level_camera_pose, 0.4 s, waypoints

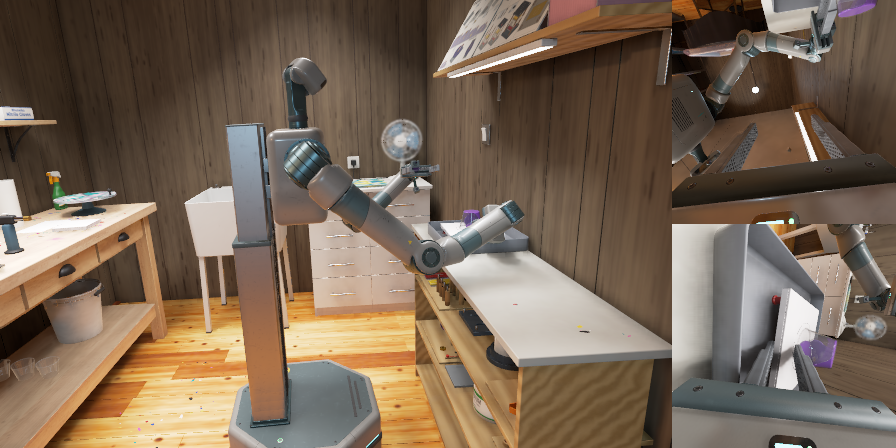R 508 461 1514, -11 51 85, 2 -86 51, 36. L 344 223 1689, 6 -19 -98, 100 0 6, 100. Base. Camera 1303, -1 25 97, 100 5 0
R627615629489551585502414551036 L586556672506481402600500506100 B500500500

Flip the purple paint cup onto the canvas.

R627616628489556582503418557036
